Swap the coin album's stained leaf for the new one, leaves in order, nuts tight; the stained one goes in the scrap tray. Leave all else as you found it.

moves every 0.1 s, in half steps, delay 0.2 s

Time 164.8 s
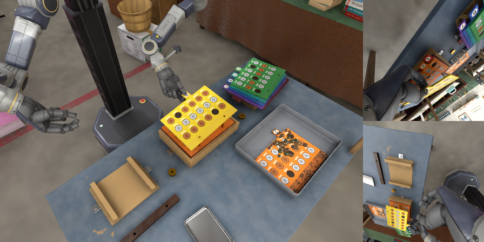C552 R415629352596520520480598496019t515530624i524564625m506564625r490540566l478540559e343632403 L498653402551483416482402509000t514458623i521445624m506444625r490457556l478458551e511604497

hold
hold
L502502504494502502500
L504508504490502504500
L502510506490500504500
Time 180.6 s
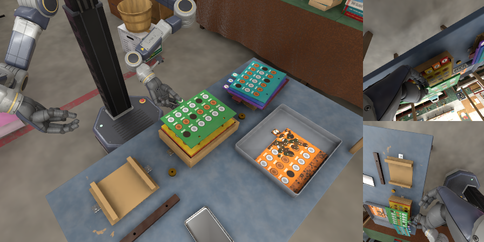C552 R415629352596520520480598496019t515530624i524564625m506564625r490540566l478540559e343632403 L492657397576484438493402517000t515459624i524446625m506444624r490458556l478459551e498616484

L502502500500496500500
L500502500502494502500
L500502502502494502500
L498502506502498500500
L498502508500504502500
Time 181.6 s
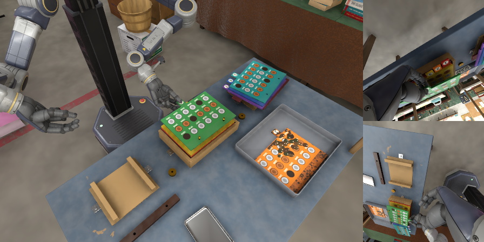C552 R415629352596520520480598496019t515530624i524564625m506564625r490540566l478540559e343632403 L493660397576488436495401514000t515459624i524446625m506444624r490458556l478459551e499616485

L500500502
hold
hold
L500504502
L500512502500500500500
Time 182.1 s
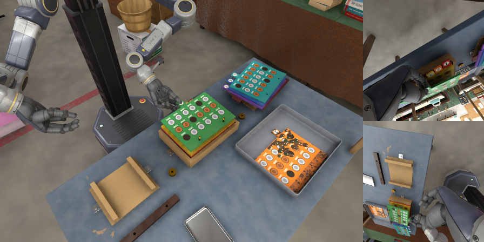C552 R415629352596520520480598496019t515530624i524564625m506564625r490540566l478540559e343632403 L492660397577488437495401513000t515459624i524446625m506444624r490458556l478459551e498617484

L500520502504500502500
L502524502508500506500
L502518502508500508500
L500510502508500508500
L500504502504500506500
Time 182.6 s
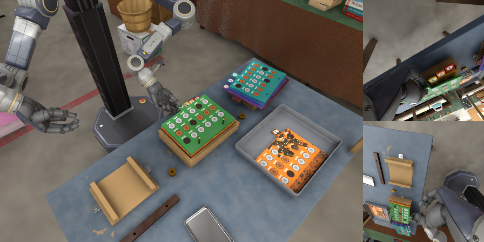C552 R415629352596520520480598496019t515530624i524564625m506564625r490540566l478540559e343632403 L492665397577493437498400509000t514458624i524446625m506444624r490458556l478459551e497618484

hold
L500498502500500500500
hold
Lt506465480i496518491m499517491
L502498504502500502500t502487495i499506497m499506497
L502498502504500502500t501501500i502500500m501500500
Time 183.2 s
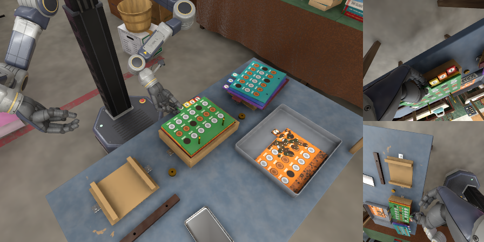C552 R415629352596520520480598496019t515530624i524564625m506564625r490540566l478540559e343632403 L492667397578498437502400506000t515458623i524445625m506444624r490458556l478459551e497618484

L502496502508500504500t502502500i504499500m502498500
L502496502510500506500t501503500i501497500m501497500
L502496502510500506500t500503500i500496500m500496500
L500498504508500504500t500510500i500492500m500491500r500500503l500500503
L492498510506500504500i500492499r500501504l500501503
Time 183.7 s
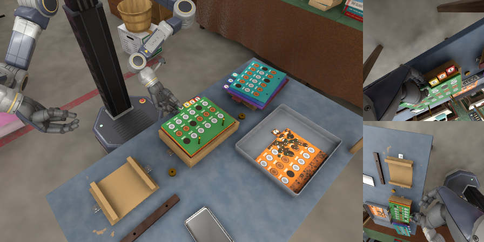C552 R415629352596520520480598496019t515530624i524564625m506564625r490540566l478540559e343632403 L493667397578505437505400499005t515461624i524442625m506441624r490458556l478459551e497617484

L483498519506500504500i500496500m500496501r500502507l501502506
L473496531t501502501i500500501m500501501r500500504l500501503e504496502
L470494543i500502501m500503501r500500503l500500503
L489492557i500502500r500500502l500500502
L517492565500498500500m500501500r500500502
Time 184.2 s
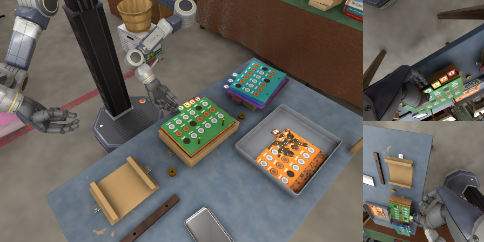C552 R415629352596520520480598496019t515530624i524564625m506564625r490540566l478540559e343632403 L488666402577510437508401493021t515471624i524435626m506434625r490459563l478460556e498616484

L545494572500496502500r500500502
L564498575502494502500l501500501
L572498577502494502500r500501501
L572496577502494502500r500501501e542482584
L572496575500494502500l500500501e538476586
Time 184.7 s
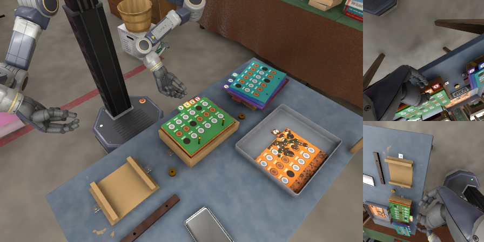C552 R415629352596520520480598496019t515530624i524564625m506564625r490540566l478540559e343632403 L498665420579512440509401493019t515471625i524437626m506436626r490459565l479461559e507616498

L572498575500494502500
L575500571500494500500
L579502564500492500500
L581508558500490500500
L583512554500488498500
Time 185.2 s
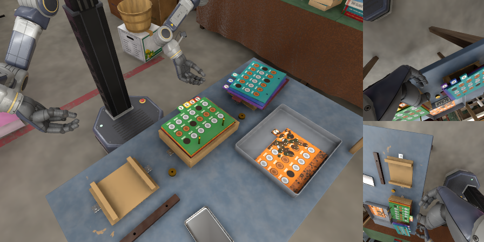C552 R415629352596520520480598496019t515530624i524564625m506564625r490540566l478540559e343632403 L518665440582513444511401493019t515471625i524437626m506436626r490460566l479461560e517611522

L584514548500488498500
L584512538500490498500
L573510519500492500500
L560506497
L547502482
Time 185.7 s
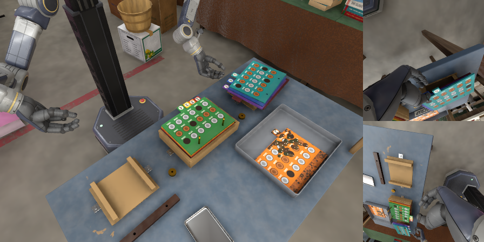C552 R415629352596520520480598496019t515530624i524564625m506564625r490540566l478540559e343632403 L542668453587512453510401494019t515471625i524437626m506436626r490460566l479461560e518608539

L535500478
L523498483
L516498491
L508498498
hold
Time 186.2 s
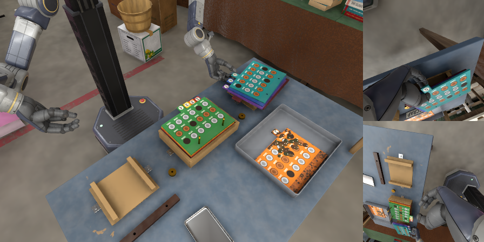C552 R415629352596520520480598496019t515530624i524564625m506564625r490540566l478540559e343632403 L552669448588512453511401494019t515471625i524437626m506436626r490460566l479461560e518606537

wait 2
L498500502498500498500t500494500i500506500m500505500
L498500502498500496500
L498500502498500494500t500494500i500506500m500506500
L498498502496500492500t500494500m500506500
L500498502496500492500t500494500i500501500m500506500
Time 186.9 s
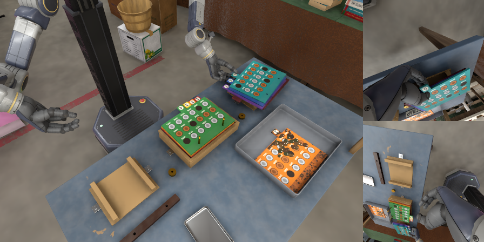C552 R415629352596520520480598496019t515530624i524564625m506564625r490540566l478540559e343632403 L553669448588511453510401495011t515467625i524441626m506440626r490460566l479461560e518607537

Lt500494499i500500499m500504499
L500496504500500496500t500491497i499506498m500505497
L500494502500500496500t503473487i497515494m499514492r500500497l500500498
L498490502498500490500t506459474i495523489m498522486
L498486502493500482500t507456469i495524487m498524484r500500497l501500497
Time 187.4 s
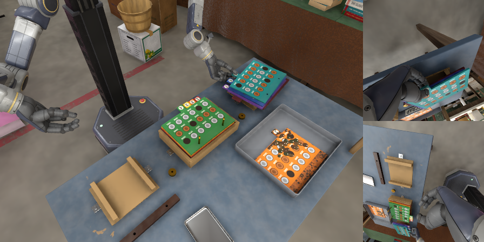C552 R415629352596520520480598496019t515530624i524564625m506564625r490540566l478540559e343632403 L553668448588505453504400497002t515460625i524443625m506444626r490460566l479461560e518609537

L500480502491500474500t507457470i494525487r500500497
L500472502491500472500m498524485r500500497l501499498
L498458500493500480500t507456470m498523486r500500497l500500498
L498446502496500490500t507455469i495523488r500500497l500500498
L500448502
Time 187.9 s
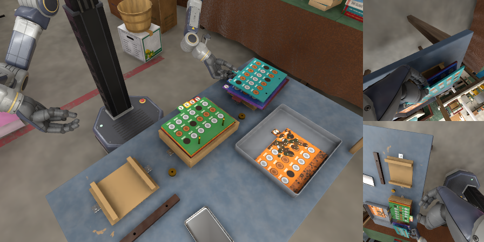C552 R415629352596520520480598496019t515530624i524564625m506564625r490540566l478540559e343632403 L553663448587487453487401502000t516459624i524446625m506446624r490460562l479460556e517612537

L500458502498500496500m498522486r500499497l500499498
L498478502
L500492502
Lr500499499l500499498
hold
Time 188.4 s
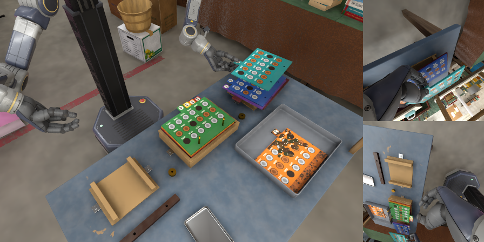C552 R415629352596520520480598496019t515530624i524564625m506564625r490540566l478540559e343632403 L553652448587482454482402504000t515459624i523446625m506446624r490459558l478459553e518607539

L496498500
L484498491m499522487r499499499
L469498477
L450496458500504498500e502504448
L433496445500506498500e499508434
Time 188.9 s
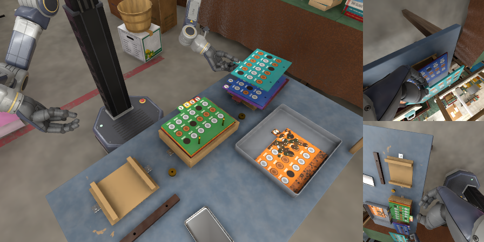C552 R415629352596520520480598496019t515530624i524564625m506564625r490540566l478540559e343632403 L552652447587482454482402505000t515459624i522446625m506446624r490458556l478458551e518608538

L425496439
L423496438500504498500
L423494438498506498500
L425496439498506498500
L425496439500506498500
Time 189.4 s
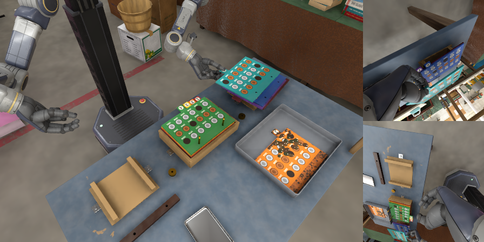C552 R415629352596520520480598496019t515530624i524564625m506564625r490540566l478540559e343632403 L534652432585482450482402505000t515460624i522446625m505446625r490458556l478458551e516612520

L425496439500506498500
L425496439500506498500
L425496439498506498500
L425494439498506498500e454500424
L425496439
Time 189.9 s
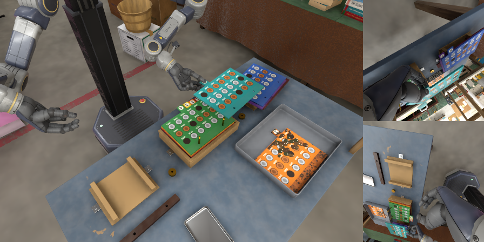C552 R415629352596520520480598496019t515530624i524564625m506564625r490540566l478540559e343632403 L514651414582481446482402506000t515460624i522446625m505446625r490458556l478458551e508616499

L425494439500506498500
L427496443t506455469m499521487r500499500
L442500455498504498500
L458506468498504500500
L479508485
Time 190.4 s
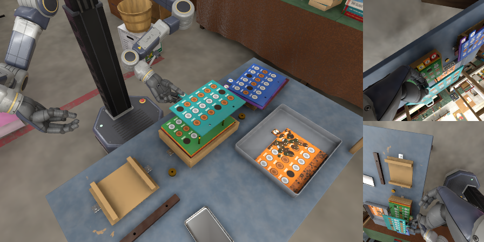C552 R415629352596520520480598496019t515530624i524564625m506564625r490540566l478540559e343632403 L493651397579481442481402507000t515460624i522446625m505446625r490458556l478458551e494617480

L494508496
L500504502500502498500
L500500504
hold
hold
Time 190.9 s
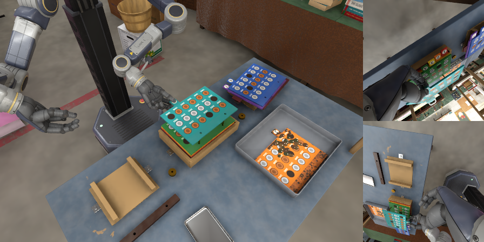C552 R415629352596520520480598496019t515530624i524564625m506564625r490540566l478540559e343632403 L487653392578481441481402507000t515460624i522446625m506446625r490457556l478458551e489618476

hold
hold
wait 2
Lm499520488
hold
hold
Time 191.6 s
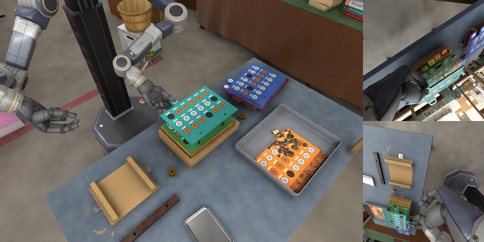C552 R415629352596520520480598496019t515530624i524564625m506564625r490540566l478540559e343632403 L487653392578481440481402507000t515460624i522446625m506446625r490457556l478458551e489618476

L502506506
L502514508500502500500
L500512506
L500506502
L500504502
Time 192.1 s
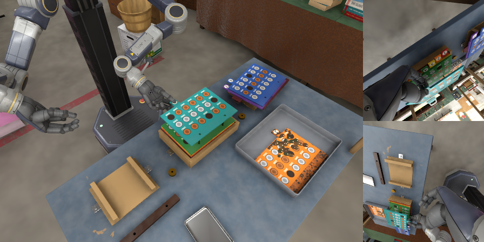C552 R415629352596520520480598496019t515530624i524564625m506564625r490540566l478540559e343632403 L487655392578481440482402507000t515460624i522446625m505446625r490457556l478458551e489619476

L500504502
L500502502
L502502502
L500502502500498500500
L498500504500496500500
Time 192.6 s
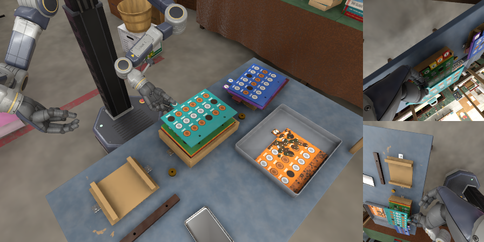C552 R415629352596520520480598496019t515530624i524564625m506564625r490540566l478540559e343632403 L487656392578481440482402507000t515460624i522446625m505446625r490457556l478458551e489619477

L496500506500498500500t505455470i496524488
L498502506500504500500
L502502504500506500500
L502500504500506502500
L502500502500502502500
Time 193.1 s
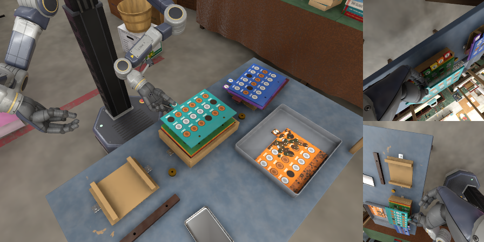C552 R415629352596520520480598496019t515530624i524564625m506564625r490540566l478540559e343632403 L487657392578482440482402506000t515460624i523446625m505446625r490457556l478458551e488620477

L504502500500496502500
L502504500500494502500
L498502502502494502500
L496502504502498502500
L496502506500504502500
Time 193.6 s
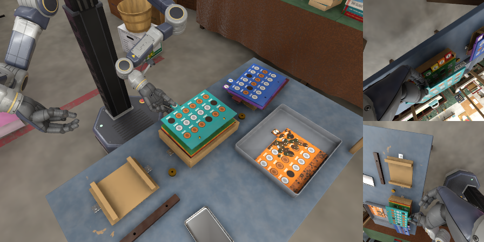C552 R415629352596520520480598496019t515530624i524564625m506564625r490540566l478540559e343632403 L487659392578485440485401505000t514460624i523446625m505446625r490457556l478458551e488620477

L500502506500508500500
L502502504500506500500
hold
L500502502500496500500
hold
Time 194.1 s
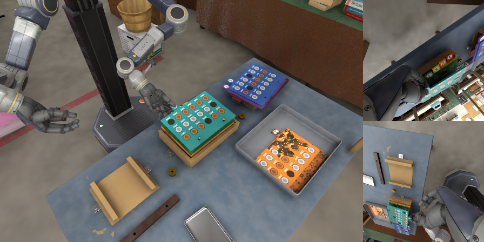C552 R415629352596520520480598496019t515530624i524564625m506564625r490540566l478540559e343632403 L487660392577487438487401504000t514460624i523446625m505446625r490457556l478458551e489620478

hold
Lt506455469m499519489
hold
hold
L500500504500500502500
L500506502500500504500
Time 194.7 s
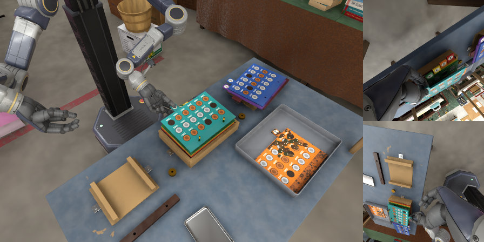C552 R415629352596520520480598496019t515530624i524564625m506564625r490540566l478540559e343632403 L487660392578488439487401503000t515460624i523446625m506446625r490457556l478458551e489621477

L500514502502500508500
L500516502504500510500
L502514502504500508500e500496498
L502510502504500504500
L502504502502500502500
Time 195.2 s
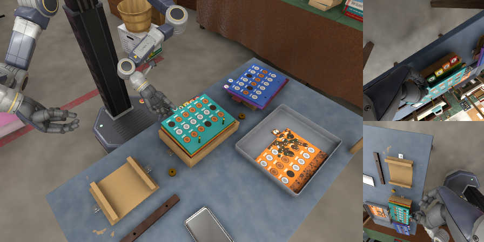C552 R415629352596520520480598496019t515530624i524564625m506564625r490540566l478540559e343632403 L487663392579494439493400501000t515459624i523446625m506446625r490457556l478458551e489621478

hold
hold
hold
L500498502502500502500t502475488i498513494m499511495
L500498502502500506500t501500500i500501500m500501500
L502496502502500508500t500501500i500499500m500499500
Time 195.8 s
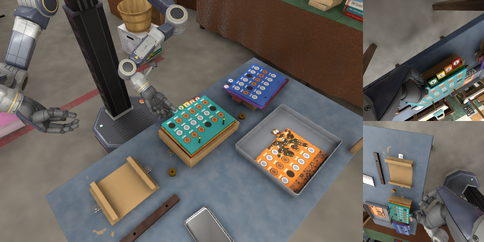C552 R415629352596520520480598496019t515530624i524564625m506564625r490540566l478540559e343632403 L487665392579497439495400499000t515459624i523445625m507446625r490457556l478458551e489621478

L502496502502500510500t499502500i499497500m500497500
L502496502504500510500t499502499i500496499m500496499
L500496504504500510500t500508499i500492499m500492499r500501502l500501501
L492496510502500508500t500509500i500490500m500490500r500500504l501503503
L485498519502500506500i500491500m499492500r500501504l501502505
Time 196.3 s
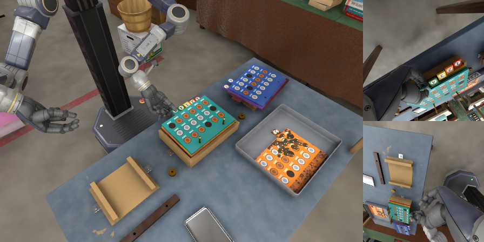C552 R415629352596520520480598496019t515530624i524564625m506564625r490540566l478540559e343632403 L487665392579505439503400496005t515462624i523442625m507442625r490457556l478458551e490620479

L474498533502500504500t500503501i500499501m500499501r500503504
L470494543i500503500r500502504l500500502
L489494555500498500500m500503500r500501505l500500502
L515494565t500499500
L545496572500498502500l501500502
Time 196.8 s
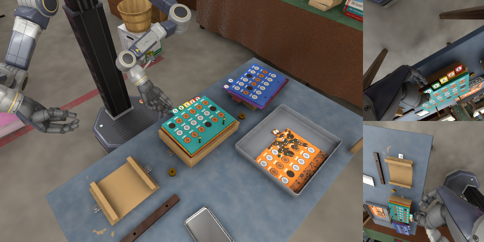C552 R415629352596520520480598496019t515530624i524564625m506564625r490540566l478540559e343632403 L482665398578510439508401493022t515471624i523434626m507434626r490460562l479461556e492621481

L566498575502496502500
L574500577502496502500l500500502e554494578
L574500577500496502500
L574498577500494500500l500500501
L572500575502494500500
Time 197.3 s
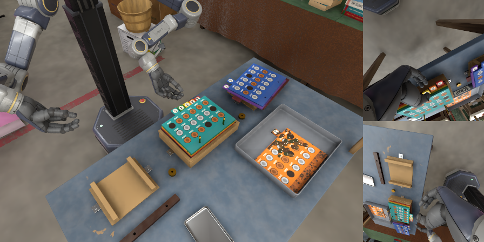C552 R415629352596520520480598496019t515530624i524564625m506564625r490540566l478540559e343632403 L495664417580512441510401493019t515470624i523436625m506436625r490460566l479461558e505622498

L574500573502496502500
L575502571502496504500
L581508560504494506500
L584514546506492510500
L588516534507490512500
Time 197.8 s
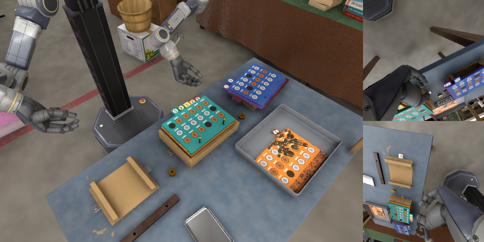C552 R415629352596520520480598496019t515530624i524564625m506564625r490540566l478540559e343632403 L515664437582514444512401492019t515470624i523436625m506436625r490460566l478461559e514619524

L587516524507490512500
L576514504504492508500
L561508487502496504500
L545504478
L535500478
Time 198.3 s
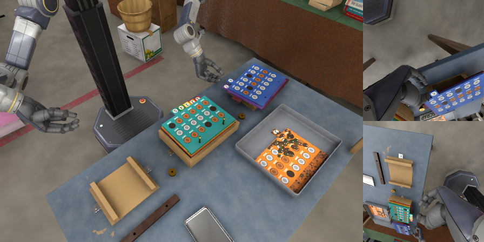C552 R415629352596520520480598496019t515530624i524564625m506564625r490540566l478540559e343632403 L539669445584525452521403488019t515470624i523436625m506436625r490460566l478461559e516615536

L523498483
L516498489
hold
hold
hold
